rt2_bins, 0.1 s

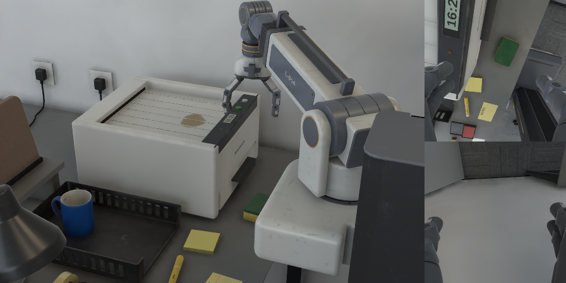R 651 7 446, 0 0 -100, 0 100 0, 126, tips 0 -75 146, 12 74 147, -12 74 147. L 368 468 289, -2 1 -100, 20 -98 -1, 102, tips 0 60 146, 12 -59 147, -12 -59 147. Camera -1013 28 962, 82 33 -47, 37 -93 0

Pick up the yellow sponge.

0 128 128 128 128 128 128 0 128 128 128 128 128 128 128 128 128 131 118 113 127 133 122 48 128 128 128 128 128 128 128 128 128
